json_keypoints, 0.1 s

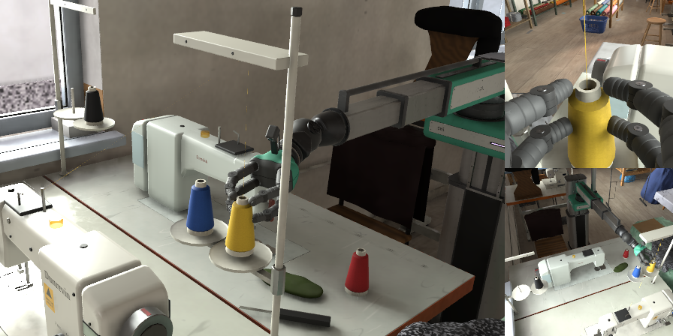R 1140 126 293, 92 31 -26, 32 -95 0, 23, tips 18 -20 146, 18 19 146, -18 22 146, -18 -21 146. Camera 1787 816 735, -64 -67 -37, -73 68 4
{"arm": {"points": [1030.3, 88.7, 324.0, 1133.4, 146.1, 293.3, 1147.1, 105.3, 293.3], "thumb": [18.3, -19.7, 145.9], "index": [18.4, 19.4, 146.3], "middle": [-18.4, 21.5, 146.5], "ring": [-18.4, -21.3, 146.0]}}

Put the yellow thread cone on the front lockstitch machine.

{"arm": {"points": [1029.4, 88.6, 312.7, 1135.3, 139.2, 283.8, 1144.4, 112.2, 283.8], "thumb": [18.4, -9.7, 142.4], "index": [18.4, 2.4, 139.4], "middle": [-18.4, 9.1, 143.2], "ring": [-18.4, -4.6, 140.0]}}
